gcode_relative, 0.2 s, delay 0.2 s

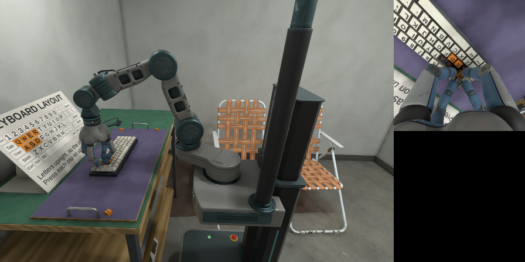R 556 0 63, 0 0 -100, -1 100 0, 24, tips 0 -22 158, 22 0 157, 0 22 157, -20 0 158. Base. Camera 161 675 529, 1 -90 -43, -100 -2 2

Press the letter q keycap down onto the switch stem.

G91 G1 X0.0 Y0.0 Z0.0 A0.0 B0.0 C0.0 S36.1
